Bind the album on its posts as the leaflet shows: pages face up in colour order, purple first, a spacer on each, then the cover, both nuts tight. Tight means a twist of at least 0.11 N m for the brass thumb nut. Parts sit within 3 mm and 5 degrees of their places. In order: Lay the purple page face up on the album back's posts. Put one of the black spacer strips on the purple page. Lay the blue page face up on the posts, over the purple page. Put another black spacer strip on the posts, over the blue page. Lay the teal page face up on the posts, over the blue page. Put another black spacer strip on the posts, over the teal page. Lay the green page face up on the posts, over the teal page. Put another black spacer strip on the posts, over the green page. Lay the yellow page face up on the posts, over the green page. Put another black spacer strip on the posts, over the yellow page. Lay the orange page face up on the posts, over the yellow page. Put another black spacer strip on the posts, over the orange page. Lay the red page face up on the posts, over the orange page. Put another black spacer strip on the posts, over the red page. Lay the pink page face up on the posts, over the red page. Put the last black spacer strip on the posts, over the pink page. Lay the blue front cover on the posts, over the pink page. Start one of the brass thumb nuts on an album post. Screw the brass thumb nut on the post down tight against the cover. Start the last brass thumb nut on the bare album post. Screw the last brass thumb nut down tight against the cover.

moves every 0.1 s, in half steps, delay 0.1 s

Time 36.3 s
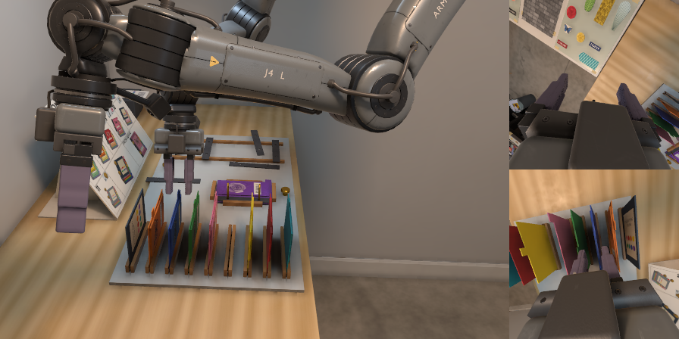C529 R467635465500594466400500502029e500568559 L452585367490593464470531590094e542556404

R490524491
R489536488
R493542489
R498536493
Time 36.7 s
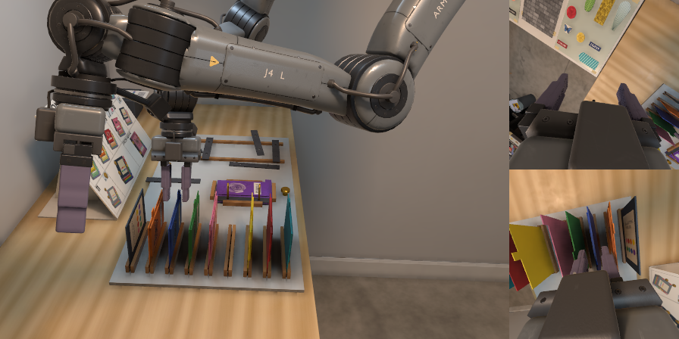C529 R466640464500594466400500502029e499568557 L452585367490593464470531590094e542556404

R499524498
hold
R500502500
R500500500
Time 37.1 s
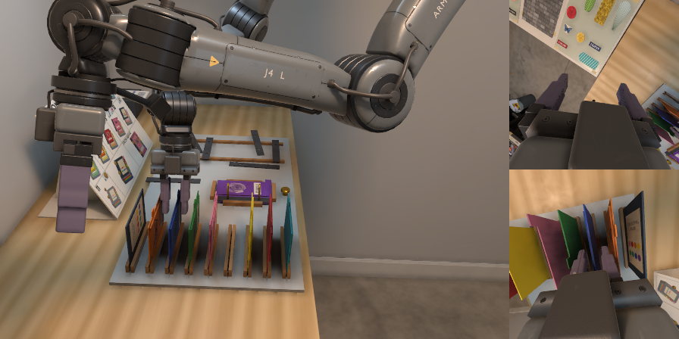C529 R465646463500594466400500502029e499568556 L452585367490593464470531590094e542556404

hold
R500500500500500500471
hold
hold
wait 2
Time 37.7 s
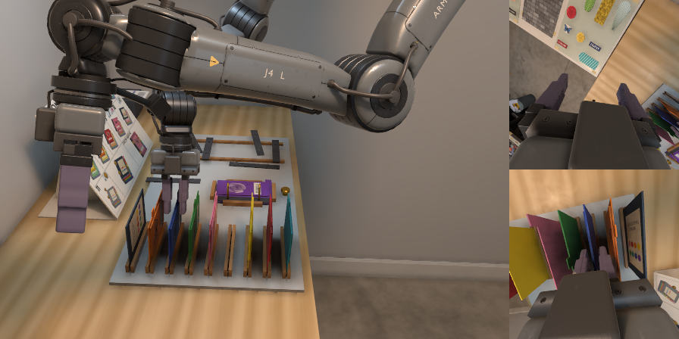C529 R465646463500594466400500502007e499568556 L452585367490593464470531590094e542556404

hold
R499496502
R500482506
R501462517
